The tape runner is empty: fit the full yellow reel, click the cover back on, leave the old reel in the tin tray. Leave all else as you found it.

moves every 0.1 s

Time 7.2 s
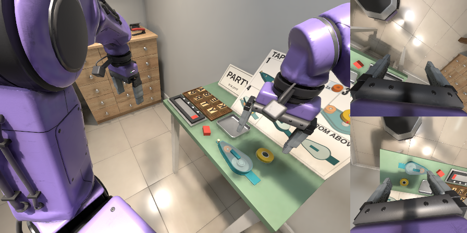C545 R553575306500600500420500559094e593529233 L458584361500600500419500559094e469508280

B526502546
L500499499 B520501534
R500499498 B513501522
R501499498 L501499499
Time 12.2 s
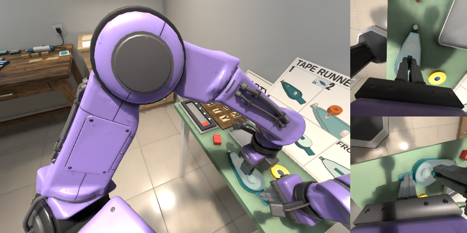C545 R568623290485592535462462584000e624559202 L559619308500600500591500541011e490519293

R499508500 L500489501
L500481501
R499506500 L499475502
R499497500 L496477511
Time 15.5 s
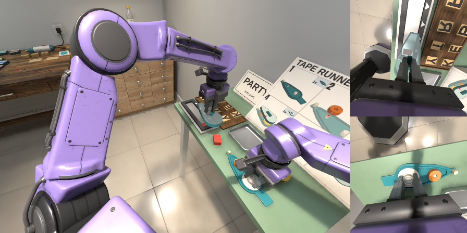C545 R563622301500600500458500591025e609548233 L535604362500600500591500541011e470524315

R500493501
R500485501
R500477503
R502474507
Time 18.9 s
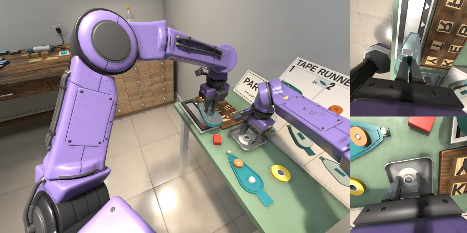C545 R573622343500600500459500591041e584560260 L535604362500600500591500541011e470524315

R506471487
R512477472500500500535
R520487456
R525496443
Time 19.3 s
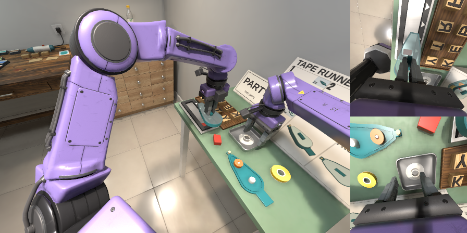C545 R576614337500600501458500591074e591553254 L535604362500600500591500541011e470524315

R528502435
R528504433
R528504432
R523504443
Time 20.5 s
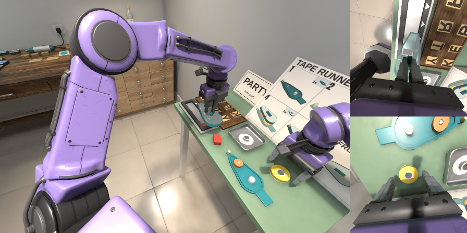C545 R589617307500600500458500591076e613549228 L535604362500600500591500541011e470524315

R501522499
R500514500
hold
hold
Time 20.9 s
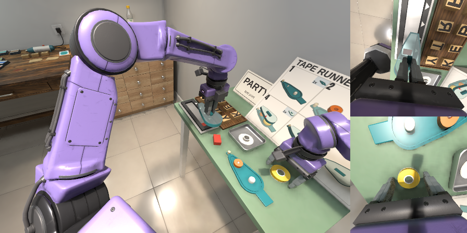C545 R589623307500600500458500591076e613551228 L535604362500600500591500541011e470524315

R500501500500500500460
R500500500500500500460
R500500500500500500460
hold
hold
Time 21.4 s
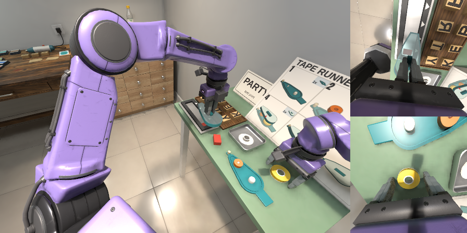C545 R589623307500600500458500591070e613551229 L535604362500600500591500541011e470524315

hold
R500500499500500500460
R500500499500500500490
R500498499500500500490
R500489500500500500490
R497480499
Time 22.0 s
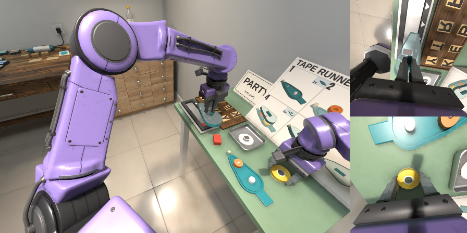C545 R589623307500600500458500591056e613551228 L535604362500600500591500541011e470524315

R482474496
R463476492
R445484488
R436494485
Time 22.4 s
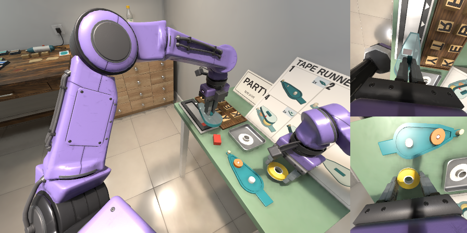C545 R580615305500600500458500591056e611547228 L535604362500600500591500541011e470524315

R441500486
R452502488
R470502492
hold
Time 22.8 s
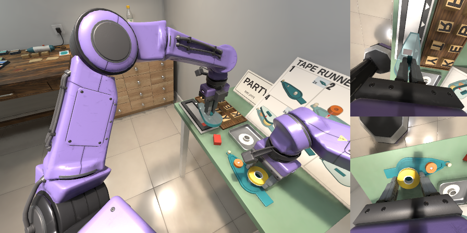C545 R565615301500600500459500591056e609545232 L535604362500600500591500541011e470524315

hold
hold
hold
R499505500
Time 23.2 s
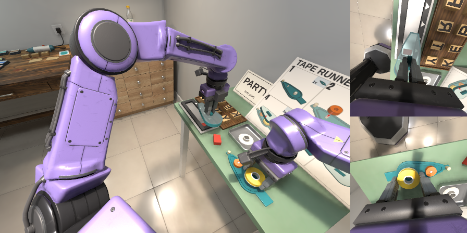C545 R562616301500600500458500591056e608545232 L535604362500600500591500541011e470524315

R499511500
R499514500
R500514500
R500513500
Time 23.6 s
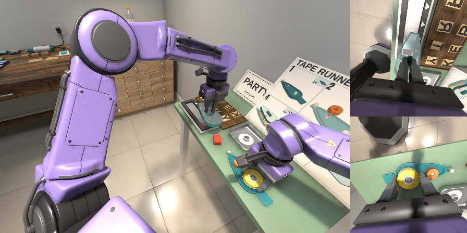C545 R562619301500600500458500591056e609547233 L535604362500600500591500541011e470524315

R500512500
R500508500
hold
hold
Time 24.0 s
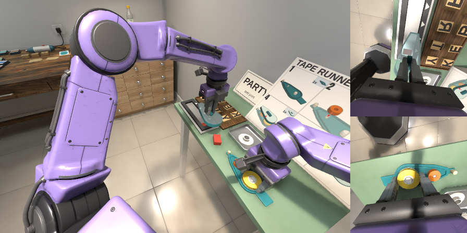C545 R562622301500600500458500591056e609548233 L535604362500600500591500541011e470524315

R500501500500500500514
R500501500500500500509
R500500500 L502500497
R500492500 L509503479
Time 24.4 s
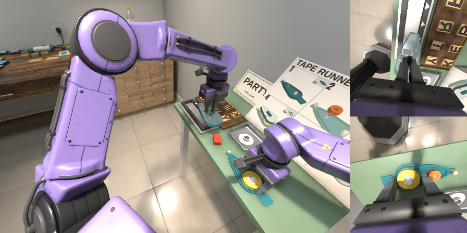C545 R562622301500600500458500591065e609548233 L535604362500600500591500541011e470524315

R501484499 L518506459
R505474492 L525508442
R511470483 L528509434
R518476471 L529510432
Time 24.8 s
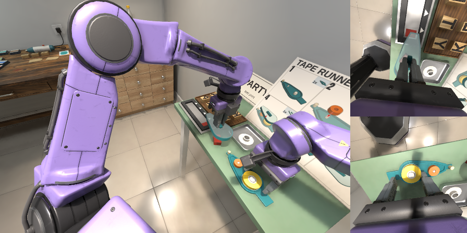C545 R564616299500600500458500591065e609546230 L542606348500600501591500541011e474521309

R524485462 L529510432
R528493456 L529510432
R530497453 L529510432
R531498452 L529511431
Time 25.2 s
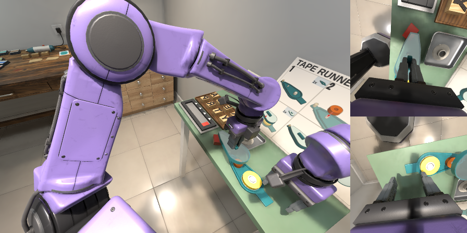C545 R572612287500600501458499591065e615545216 L551610326500600501591500541011e480518301

R530499454 L527510435
R521499466 L521508449
R512500480 L513505468499499500500
L506502485
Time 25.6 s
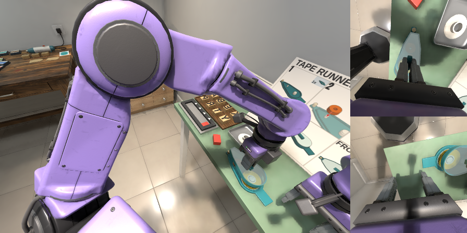C545 R579612275500600501458499591065e619547202 L559613309499600501591500541011e486518294

hold
hold
hold
L500506500e503500497
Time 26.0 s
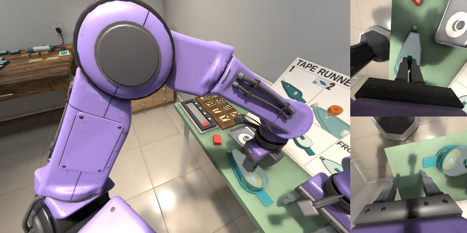C545 R580612274500600500458500591065e619547201 L559613308500600500591500542011e487518293

L500512500500501499500
L500515501
L500513501
L500511500
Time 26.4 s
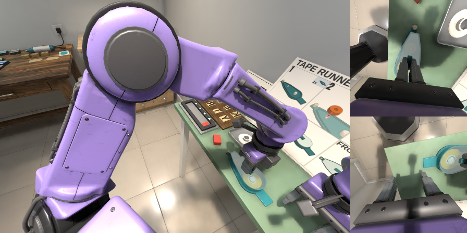C545 R580612274500600500458500591065e619547201 L559617308500600500591500541011e489518293

L499509500
L499509500
L499509500
L499510500
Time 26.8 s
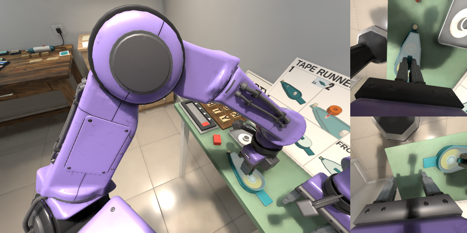C545 R580612275500600500458500591065e619547201 L559619308500600501591499541011e490519293

hold
L499508501
hold
hold
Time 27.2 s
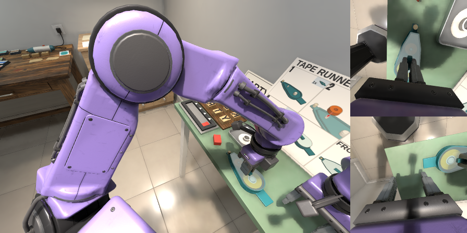C545 R580612275500600500458500591065e620547201 L560619308501600500591499541011e490519294

L499501500
L499496500500500501500
L499495500
hold
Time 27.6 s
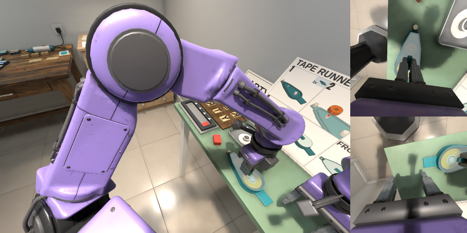C545 R580612274500600500458500591065e619547201 L559618308500600500591500541011e489519293

L500496500
hold
hold
hold
hold
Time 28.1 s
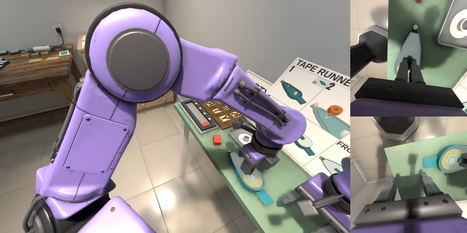C545 R580612274500600500458500591065e619547201 L559618308500600500591500541011e489519293

L500502500
L500504500
hold
L500503500500500500540
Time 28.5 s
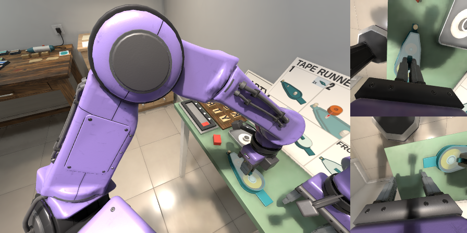C545 R580612274500600500458500591065e619547201 L559619308500600500591500541011e489519293

L500501500500500500540
L499501500500500500529
hold
L500499500
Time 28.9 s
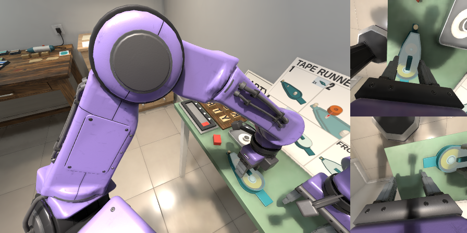C545 R580612274500600500458500591065e619547201 L559619308500600500591500541052e489519293

L500490500
L499479500
L495466501
L490458503
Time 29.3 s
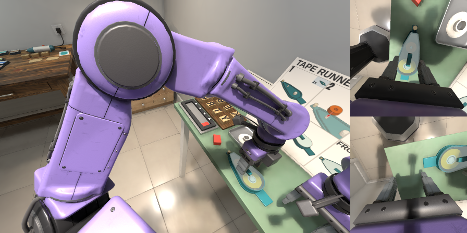C545 R580612274500600500458500591065e619547201 L558612308500600500591500541052e487518293

L481456507
L475460510
L479473508
L487485505
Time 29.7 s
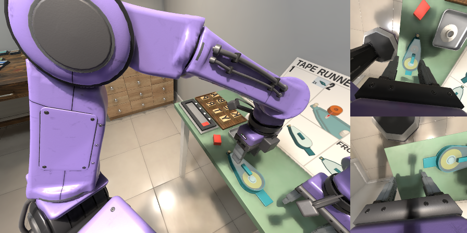C545 R580612274500600500458500591065e619547201 L552601310501600500591499541052e477513292

hold
hold
hold
hold
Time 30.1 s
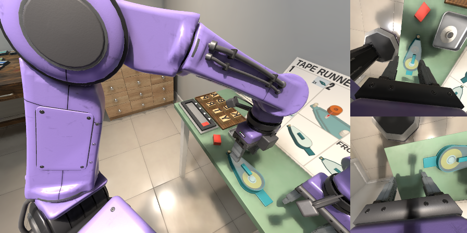C545 R580612274500600500458500591065e619547201 L551600311500600500591500541052e476512292

hold
hold
hold
hold
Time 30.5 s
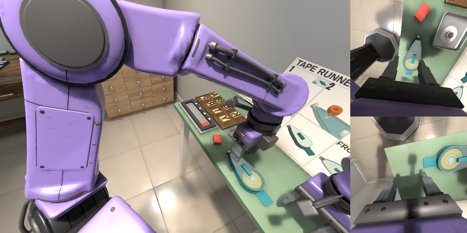C545 R580612274500600500458500591065e619547201 L551600311500600500591500541052e476512292

hold
hold
hold
hold
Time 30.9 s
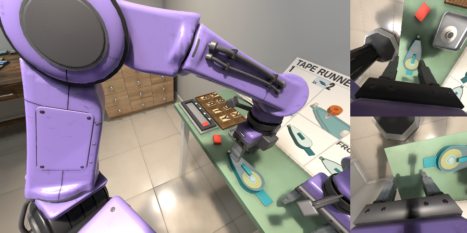C545 R580612274500600500458500591065e619547201 L551600311500600500591500541052e476512292

done
